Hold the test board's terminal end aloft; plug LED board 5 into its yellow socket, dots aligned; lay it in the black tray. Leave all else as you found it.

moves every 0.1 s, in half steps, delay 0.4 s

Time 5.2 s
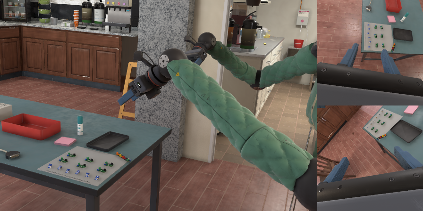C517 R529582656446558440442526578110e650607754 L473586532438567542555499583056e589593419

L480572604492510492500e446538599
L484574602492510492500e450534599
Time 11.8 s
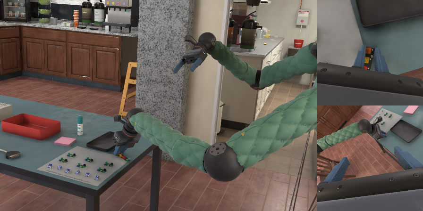C517 R529582656445558440442526577110e650606755 L462670616465587534577506563021e553616492

R484516484482514496460 L496438494502492500500
R465536471472522493460 L492420488502474500500
R447556459464526491460 L486420482502458500500
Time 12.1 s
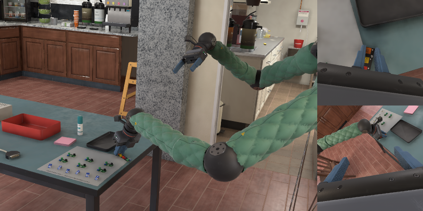C517 R529582656445558440442526577110e650606755 L462670616465587534577506563021e553616492

R435570449460528491466 L484432480504450500500
R429578447458528491500 L484448478504446500500
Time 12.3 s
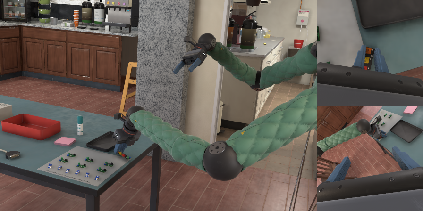C517 R528583655444556439446530578091e651607754 L462666615465587533576506564021e552615492

R427582443458526491500 L484456478504444500500
R427580443458524493500 L484464478504446500500
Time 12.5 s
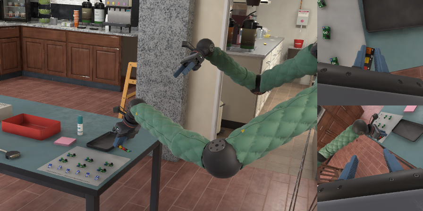C517 R524587652440551438453541579051e650612751 L460657614461587530568506573021e551612491

R429578445458522493500 L486472478504446500500
R431580445458520491500 L488474478504444500500
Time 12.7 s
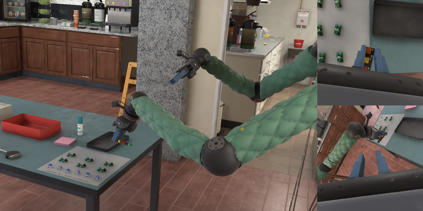C517 R516595647436544437463554576028e649622744 L458651612456587524554504584021e550611491

R429580445456518491500 L490478480504444500500
R427580445456518491500 L490480480502444500500
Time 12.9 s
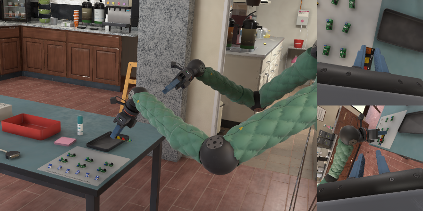C517 R508604642432536437471566569028e647633734 L456647610453587515535503594021e549611493

R429578447456516491500 L494484482502442498500
R435574451456514493500 L498488484504442498500e497510558
